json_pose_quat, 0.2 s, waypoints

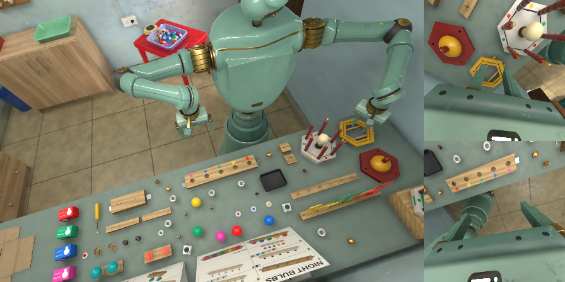R 337 -320 309, -1 1 -100, 0 -100 -1, 110. L 419 375 189, 0 -1 -100, -85 -52 0, 37. Base. Camera 836 -270 1042, -51 0 -86, 19 97 -11
{"right": {"position": [0.337, -0.320, 0.309], "rotation": [0.003, -1.000, -0.001, 0.005], "gripper": 0.110}, "left": {"position": [0.419, 0.375, 0.189], "rotation": [0.003, 0.873, -0.488, 0.001], "gripper": 0.037}, "base": [0.000, 0.000, 0.000]}

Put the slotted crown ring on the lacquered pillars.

{"right": {"rotation": [0.000, -1.000, 0.000, 0.001]}, "left": {"position": [0.422, 0.406, 0.150], "rotation": [-0.003, 0.832, -0.555, 0.003]}}
